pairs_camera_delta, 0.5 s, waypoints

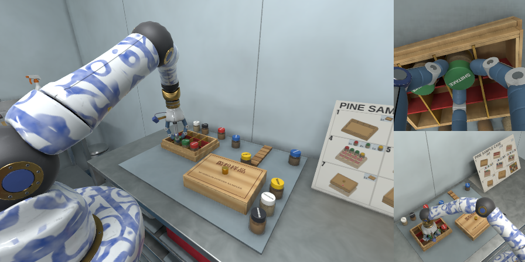R -88 30 856, 8 90 42, -8 -41 91, 30, tips 0 -23 146, 20 11 146, -20 12 147. Base. Camera 1282, -5 -92 -39

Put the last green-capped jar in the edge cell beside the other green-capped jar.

position x=+1 y=+4 z=+1 rotation rx=+0.1 ry=+0.0 rz=+0.0 grip=+3 thumb thumb_x=+0 thumb_y=-3 thumb_z=+0 index index_x=+2 index_y=+1 index_z=+0 middle middle_x=-1 middle_y=+1 middle_z=+0 | base forward=+0 left=+0 turn_left=+0.0
